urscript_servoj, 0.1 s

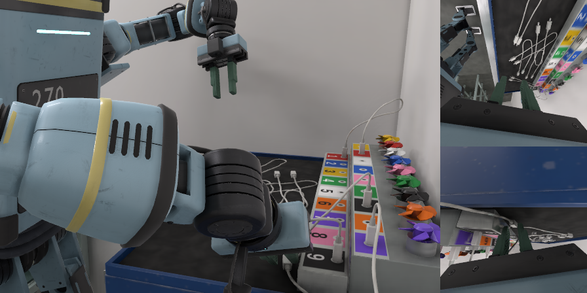R joints 90 50 -102 84 -46 41 -87, 538 -200 28, 21 72 -66, -97 6 -25, 18. L joints 128 68 -109 127 -68 62 -48, 362 208 205, 17 -48 -86, 94 -17 29, 30. Torso joints 519. Base. Camera 575 -730 310, -22 94 -24, 97 23 0
servoj([1.5681, 0.8760, -1.7875, 1.4591, -0.8064, 0.7070, -1.5130]) # right
rq_move(213) # right
servoj([2.2356, 1.1905, -1.8964, 2.2240, -1.1826, 1.0773, -0.8419]) # left
rq_move(185) # left
set_torso([0.519])
set_base([0.000, 0.000, 0.0000])

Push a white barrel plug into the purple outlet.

servoj([1.5660, 0.8717, -1.7871, 1.4557, -0.8067, 0.7045, -1.5129]) # right
servoj([2.2352, 1.1911, -1.8965, 2.2240, -1.1826, 1.0764, -0.8426]) # left
set_base([0.000, 0.000, -0.0001])
